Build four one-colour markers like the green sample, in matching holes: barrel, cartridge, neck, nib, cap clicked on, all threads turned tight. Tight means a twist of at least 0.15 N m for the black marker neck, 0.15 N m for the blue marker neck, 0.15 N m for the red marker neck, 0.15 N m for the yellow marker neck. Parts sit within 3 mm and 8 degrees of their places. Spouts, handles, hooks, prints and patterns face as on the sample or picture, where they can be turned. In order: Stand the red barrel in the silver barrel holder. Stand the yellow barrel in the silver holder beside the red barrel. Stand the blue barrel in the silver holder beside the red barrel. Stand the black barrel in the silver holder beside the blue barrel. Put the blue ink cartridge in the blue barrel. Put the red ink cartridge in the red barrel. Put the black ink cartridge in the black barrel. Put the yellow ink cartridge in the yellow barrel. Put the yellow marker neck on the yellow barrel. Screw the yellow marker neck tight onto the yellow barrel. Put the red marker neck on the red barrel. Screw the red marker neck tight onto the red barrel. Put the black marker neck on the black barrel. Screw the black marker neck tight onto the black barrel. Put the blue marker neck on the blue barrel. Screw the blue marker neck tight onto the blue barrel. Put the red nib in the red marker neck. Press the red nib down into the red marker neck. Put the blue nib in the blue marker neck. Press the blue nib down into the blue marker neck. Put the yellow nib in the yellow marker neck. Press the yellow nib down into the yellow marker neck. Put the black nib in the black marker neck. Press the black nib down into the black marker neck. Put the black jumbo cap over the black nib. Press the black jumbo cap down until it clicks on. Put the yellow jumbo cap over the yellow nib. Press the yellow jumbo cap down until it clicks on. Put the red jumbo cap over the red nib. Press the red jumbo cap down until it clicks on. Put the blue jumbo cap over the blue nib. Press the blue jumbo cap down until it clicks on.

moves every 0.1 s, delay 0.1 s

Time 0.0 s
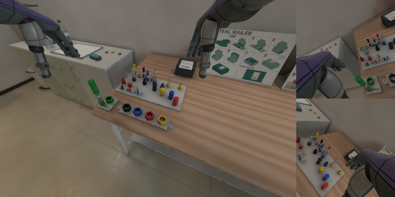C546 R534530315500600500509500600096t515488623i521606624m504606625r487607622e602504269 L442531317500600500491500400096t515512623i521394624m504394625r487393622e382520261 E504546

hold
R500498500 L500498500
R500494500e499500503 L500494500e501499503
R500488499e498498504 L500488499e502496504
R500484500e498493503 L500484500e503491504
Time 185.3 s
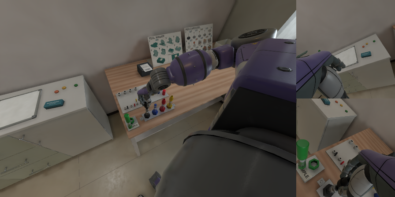C550 R498614334513598488429518568016t515530624i524561625m506560625r490543556e580534327 L384533255500600500570500429096t515512623i521394624m504394625r487393622e391532180 E455550

hold
hold
hold
R500503500500500499500
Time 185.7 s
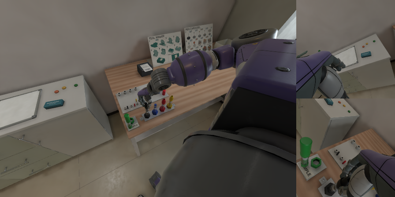C550 R499615334513598487427519566016t515530624i524561625m506560625r490543556e581534327 L384533255500600500570500429096t515512623i521394624m504394625r487393622e391532180 E455550

R500505500
R500505500501500499500
R500503500
R501502499500500500500
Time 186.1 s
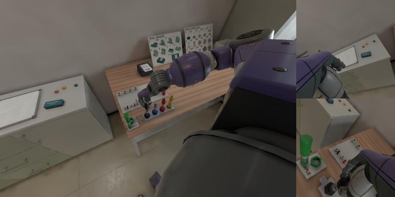C550 R499616334515598488428519566016t515530624i524561625m506560625r490543556e580535328 L384533255500600500570500429096t515512623i521394624m504394625r487393622e391532180 E455550

R502501498
R503502498501500502500
R503502498504500504500
R502502498506500507500
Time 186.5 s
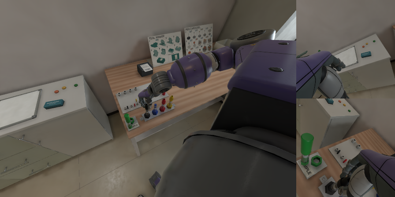C550 R500617333513599489427517566016t515530624i524561625m506560625r490543556e581535327 L384533256500600500570500429096t515512623i521394624m504394625r487393622e391532180 E455550

R502502499508500509500
R502502499507500508500
R501502499504500505500
R499502500501500502500
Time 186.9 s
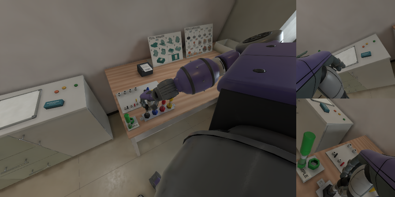C550 R500618333502600500426501567016t515530624i524561625m506560625r490543556e585535324 L384533256500600500570500429096t515512623i521394624m504394625r487393622e391532180 E455550

hold
R500500500t503519494i498491497
hold
hold
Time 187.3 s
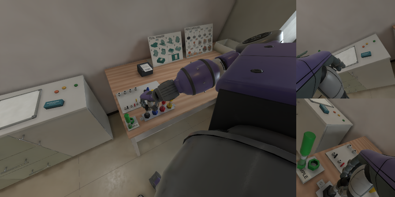C550 R500618333501600500426501568016t515530624i524561625m506560625r490543556e585535324 L384533255500600500570500429096t515512623i521394624m504394625r487393622e391532180 E455550

R500500500
hold
R500500500500502500500
R500500499500505500500t502521493i498490497m500490495
R500500499500510500500
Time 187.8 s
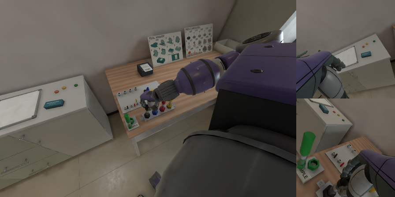C550 R500618333501600500427501568016t516530624i524561625m506560625r490543556e585535324 L384533255500600500570500429096t515512623i521394624m504394625r487393622e391532180 E455550

R500500499500515500500
R500500499500524500500
R499500500500537500500e468511518
R499500500500545500500t502525491i498488496m499488495
